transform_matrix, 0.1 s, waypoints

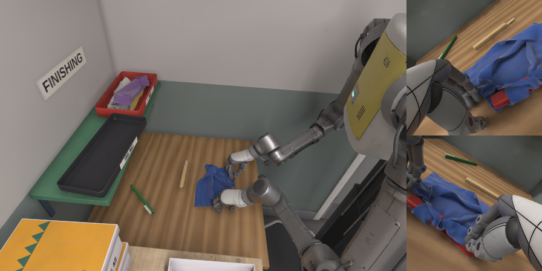R 426 -69 19, 7 16 -98, 96 24 11, 0, tips 18 49 133, 25 57 136, 6 52 134, -11 51 131. L 415 103 21, 8 -6 -100, -99 -12 -7, 25, tips 15 -30 134, 25 -71 135, 6 -71 135, -11 -71 131. Base. Camera 363 647 885, 22 -71 -66, -94 -33 4
right matrix: -0.258 0.964 0.066 0.426 0.956 0.245 0.164 -0.069 0.142 0.106 -0.984 0.019; gripper: 0.000; thumb: 0.018 0.049 0.133; index: 0.025 0.057 0.136; middle: 0.006 0.052 0.134; ring: -0.011 0.051 0.131
left matrix: 0.113 -0.991 0.076 0.415 -0.991 -0.118 -0.060 0.103 0.069 -0.068 -0.995 0.021; gripper: 0.025; thumb: 0.015 -0.030 0.134; index: 0.025 -0.071 0.135; middle: 0.006 -0.071 0.135; ring: -0.011 -0.071 0.131
base: 0.000 0.000 0.000

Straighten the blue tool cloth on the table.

right matrix: -0.258 0.964 0.066 0.427 0.955 0.245 0.165 -0.069 0.142 0.106 -0.984 0.020; thumb: 0.020 0.066 0.126; index: 0.022 0.044 0.130; middle: 0.006 0.049 0.132
left matrix: 0.113 -0.991 0.076 0.416 -0.991 -0.117 -0.060 0.093 0.068 -0.068 -0.995 0.019; index: 0.025 -0.072 0.136; ring: -0.011 -0.072 0.131
base: 0.001 0.000 -0.001
